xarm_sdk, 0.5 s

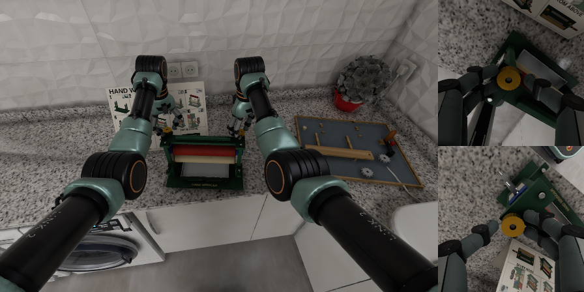R 661 -81 235, 0 0 -100, -70 71 0, 31, tips 0 -25 146, 12 24 147, -12 24 146. L 672 189 235, 0 0 -100, 51 -86 0, 32, tips 0 25 145, 12 -24 147, -12 -23 146. Base. Head 0 49. Camera 134 1 757, 66 0 -75, 0 -100 0
right.set_servo_cartesian([661.2, -80.8, 235.3, 179.7, 0.0, -135.2])
right.set_gripper_position(210)
right.move_thumb(0.0, -24.6, 145.7)
right.move_index(11.5, 23.8, 147.0)
right.move_middle(-11.5, 23.6, 146.3)
left.set_servo_cartesian([671.9, 188.7, 235.1, -179.8, -0.2, 30.7])
left.set_gripper_position(213)
left.move_thumb(0.0, 25.1, 145.4)
left.move_index(11.5, -24.1, 146.6)
left.move_middle(-11.5, -23.3, 146.3)
base.move(0.0, 0.0, 0.0)
head.move(0.0, 48.7)

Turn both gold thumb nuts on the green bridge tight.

right.set_servo_cartesian([661.4, -80.8, 235.2, 179.7, 0.0, -135.5])
right.set_gripper_position(37)
right.move_thumb(0.0, -18.4, 144.7)
right.move_index(11.5, 18.0, 146.2)
right.move_middle(-11.5, 19.2, 146.3)
left.set_servo_cartesian([671.7, 188.6, 235.2, -179.9, -0.3, 30.7])
left.set_gripper_position(45)
left.move_thumb(0.0, 20.3, 144.5)
left.move_index(11.5, -19.9, 145.8)
left.move_middle(-11.5, -19.8, 145.6)
base.move(0.1, -0.1, 0.0)
head.move(-0.1, 48.7)
